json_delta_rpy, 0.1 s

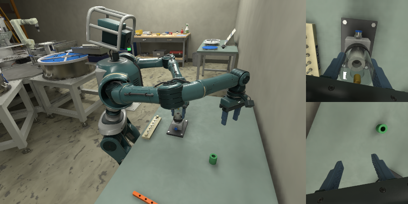R 560 -338 190, 0 0 -100, -93 -37 0, 62. L 363 -134 100, 0 1 -100, 84 -54 0, 54. Base. Camera 194 -926 645, 3 87 -49, 100 -6 -5

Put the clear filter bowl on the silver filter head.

{"left": {"position": {"x": 0.2, "y": -0.1, "z": -1.4}, "grip": 0.40}}
